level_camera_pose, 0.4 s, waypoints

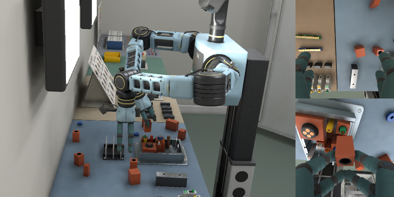R 56 703 1548, 42 90 11, -23 -1 97, 23, tips 19 -19 130, 19 20 131, -19 6 127, -19 -5 126. L -43 621 1194, 0 100 0, -6 0 100, 112, tips 19 66 131, 19 -66 131, -19 -66 131, -19 66 131. Base. Camera 1722, 2 36 93, 100 -6 0
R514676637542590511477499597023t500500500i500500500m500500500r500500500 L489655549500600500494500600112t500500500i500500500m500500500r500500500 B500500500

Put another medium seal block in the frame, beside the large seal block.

R520677635544590503494500600008t500516494i500474488m500490495r500508495
